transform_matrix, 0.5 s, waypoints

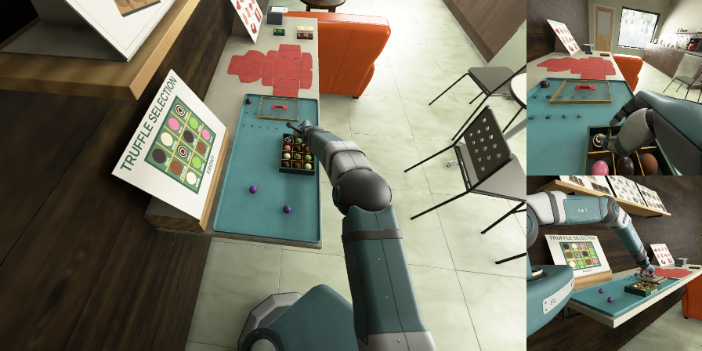R 466 695 74, -20 52 -83, 93 36 0, 12, tips 15 28 124, 15 66 125, 7 43 74. Base. Head 55 58. Camera -20 230 797, 30 43 -85, 82 -57 0
matrix: -0.295 0.935 -0.198 0.466 0.779 0.355 0.517 0.695 0.554 -0.002 -0.833 0.074; gripper: 0.012; thumb: 0.015 0.028 0.124; index: 0.015 0.066 0.125; middle: 0.007 0.043 0.074
base: 0.000 0.000 0.000
head: 0.959 1.014

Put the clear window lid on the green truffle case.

matrix: -0.297 0.934 -0.200 0.466 0.776 0.358 0.519 0.695 0.556 -0.002 -0.831 0.074; middle: 0.007 0.043 0.073
base: 0.029 0.000 0.027
head: 0.957 1.014
